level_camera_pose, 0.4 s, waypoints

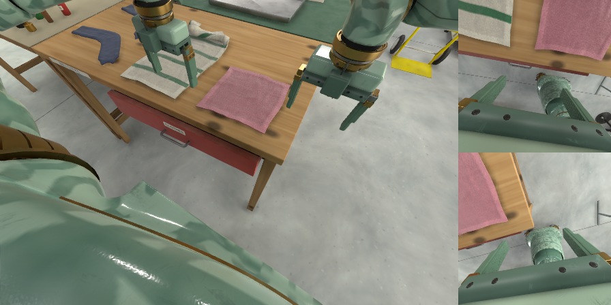R 192 289 272, 0 100 0, 85 0 -53, 110. L -139 290 403, 1 100 -2, 85 -2 -52, 110. Base. Head 32 59. Camera 1264, 0 86 51, 100 0 0
R548572318500600500585500447110 L465572351501600498585498448110 B500500500 E500500

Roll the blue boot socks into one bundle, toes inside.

R538570315463593499565525428110 L465571351499600499585500447110
